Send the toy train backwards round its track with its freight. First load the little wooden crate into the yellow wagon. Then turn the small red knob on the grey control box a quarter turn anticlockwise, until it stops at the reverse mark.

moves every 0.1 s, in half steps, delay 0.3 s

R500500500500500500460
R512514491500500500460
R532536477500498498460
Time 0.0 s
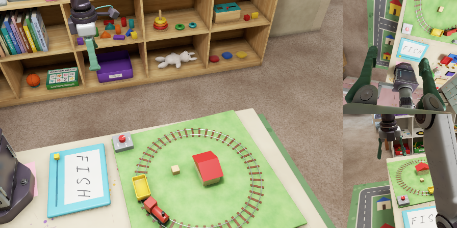C546 R440631439501600500523500403100

R548554466502498498471
R557564460502498498500
R561568457502498498500
R562568456501498496500
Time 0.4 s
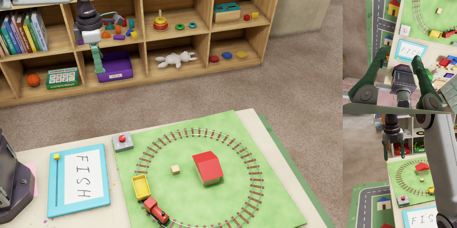C546 R445637435501600500524500403055

R562568456
R562568456499498496500
R562568456501498496500
R562568456501498496500
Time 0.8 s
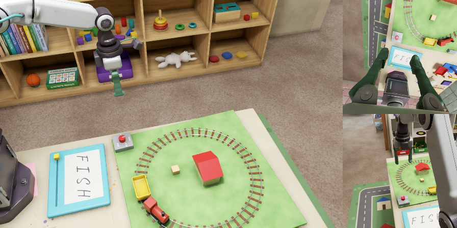C546 R458652426503600501525500403054

R562568456501498496500
R561568457501496496500
R561568459
R561570459499498496500
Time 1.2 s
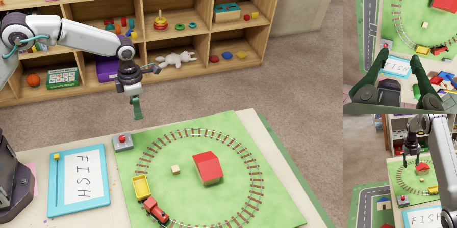C546 R472667416504600502527501404054

R559574459499498494500
R557576462501498494500
R555578468501498496500
R549584471
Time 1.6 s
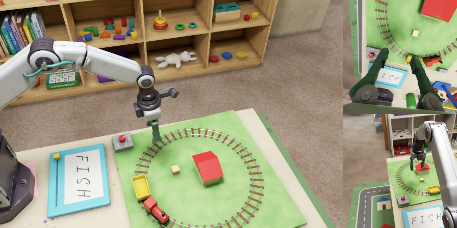C546 R486683407506600502529500404054

R537576480
R522560489
R512540498
R506524499
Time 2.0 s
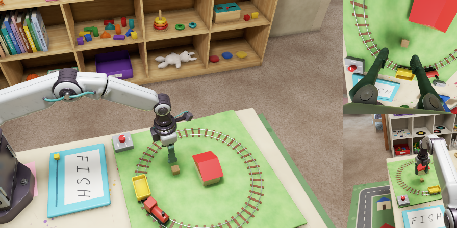C546 R496701400508600503530500405054

R504510499
R502504500
hold
hold
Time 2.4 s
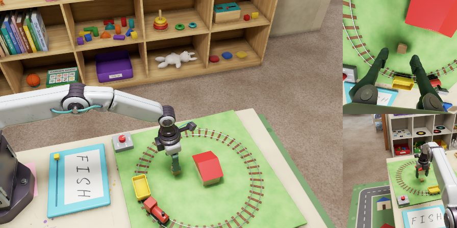C546 R499709399508600503530500405054

R500500502
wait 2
R502514498
R507538494
R509550494
R505544497
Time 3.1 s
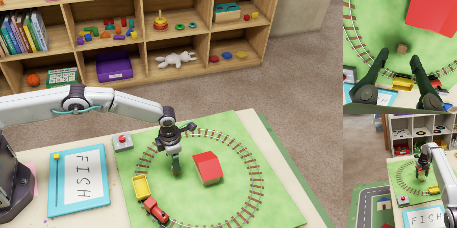C546 R499709399509600503530500405054

R504530499
R502518500
R502510500
hold
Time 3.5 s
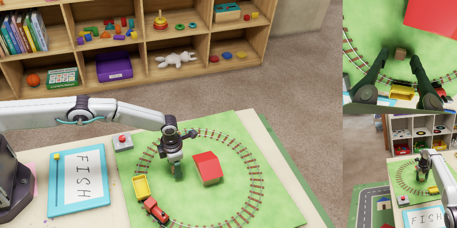C546 R500718398508600503530500405054

hold
R500500500500500498466
hold
R500500502500500500500
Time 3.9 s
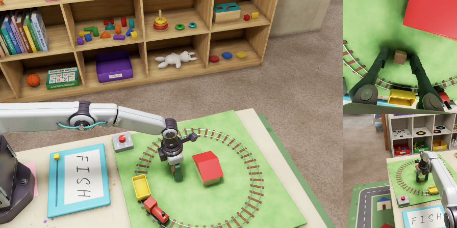C546 R501721398508600503530500405054

R500500500
hold
R498482498
R491452496500500500494
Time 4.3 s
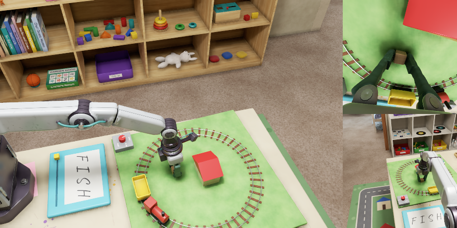C546 R501721398509600503530500405025

R481438488
R469440478
R462448473
R448464468
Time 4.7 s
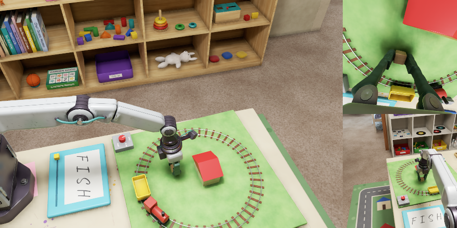C546 R500716398509600503530500405025

R439482460
R431494455
R427500452
R436504458
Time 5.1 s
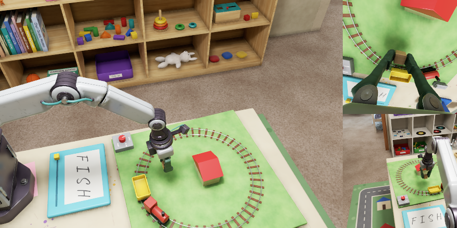C546 R492705392510599503530500405025

R453506469
R470506482
R483504489
R493504493
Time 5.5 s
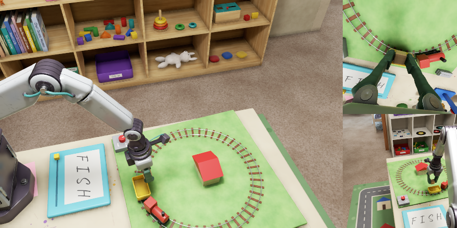C546 R477704382510599503530500405025

R497502496
hold
hold
R500502502
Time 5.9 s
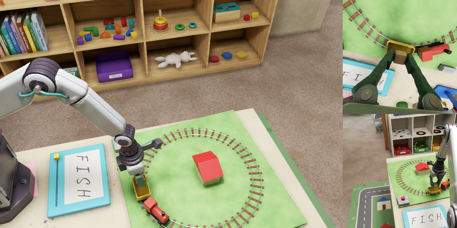C546 R473705379509600503530500405025

R500520500
R502538500
R502540500
R502532500
R500522500
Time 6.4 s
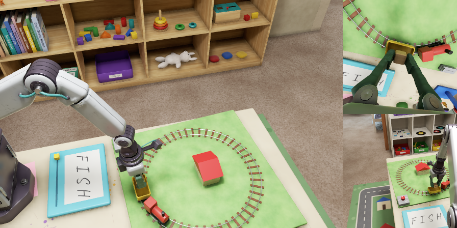C546 R473707379509600503530500405025

R500512500
R500506500
hold
hold
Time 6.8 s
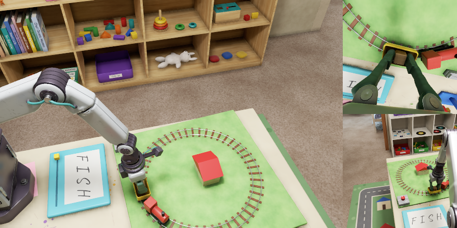C546 R473715379509600503530500405025

R500500500500500500510
hold
hold
hold
hold
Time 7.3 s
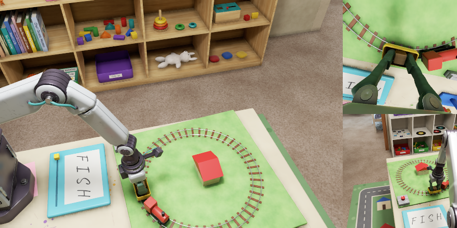C546 R473715379509600503530500405025

hold
R500468500
R497438505
R489430527500500502500
R478442552499500504500
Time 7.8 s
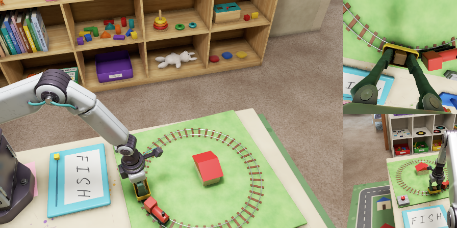C546 R473715379509600503530500405035

R470468572497500507500
R464492585
R461504590499500504500
R462506592499498506500
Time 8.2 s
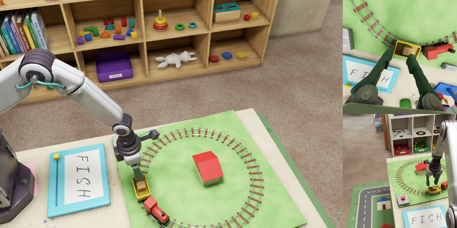C546 R470701387508600502530500405035

R462506592499498506500
R461506590499500506500
R463506589499500506500
R466508585
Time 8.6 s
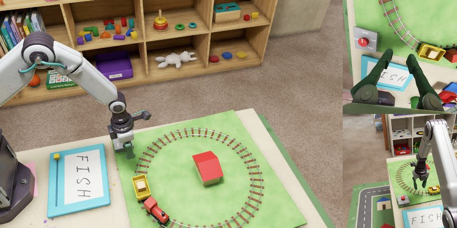C546 R461701407504600501531499405035

R475516564500500502500
R484520540
R492518520
R497514507
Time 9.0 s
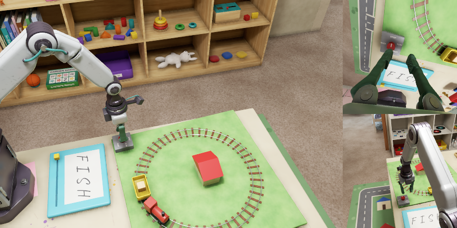C546 R453703426501600499531499405035

R500508502
R500504500
hold
hold
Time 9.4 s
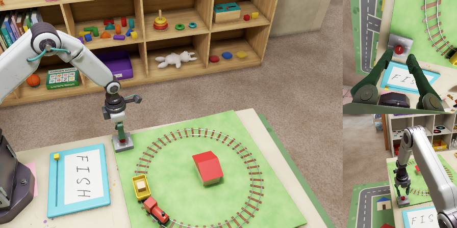C546 R452707430500600500531499405035

hold
R500520502500500500507
R501540504
R501540504500502500500
R500530502
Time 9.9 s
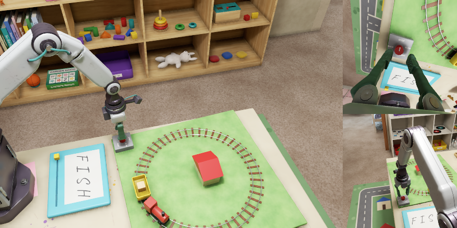C546 R452707430500600500531500405035

R500520500
R500514500
hold
hold
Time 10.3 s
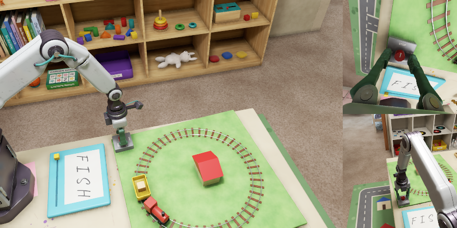C546 R452715430500600500530500405042

hold
R498500500500500500479
hold
R500500500
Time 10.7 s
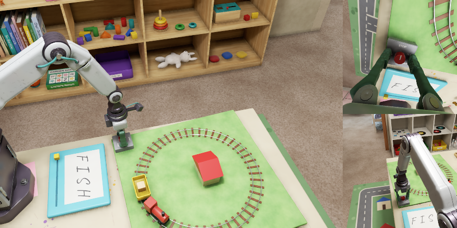C546 R452717430500600500530500405042

hold
hold
hold
R500500500500482500495
